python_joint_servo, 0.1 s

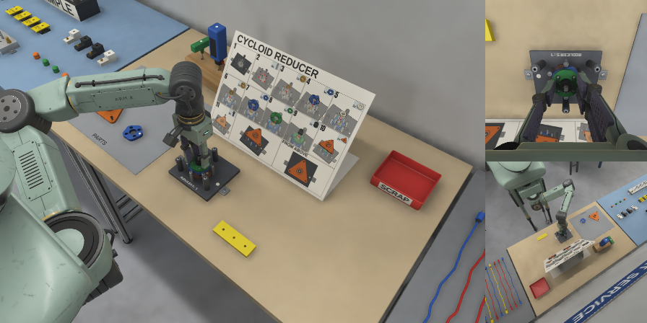R joints -76 108 73 120 -114 -95 -47, 605 81 73, 0 0 -100, 1 100 0, 36. Torso joints 585. Base. Camera 198 -431 831, 48 42 -77, 64 -76 -2
arm.servo_j([-1.332, 1.892, 1.274, 2.090, -1.993, -1.658, -0.814])
arm.gripper.move(0.036)
torso.move(0.585)
base.move(0.000, 0.000, 0.000)

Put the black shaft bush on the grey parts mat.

arm.gripper.move(0.000)
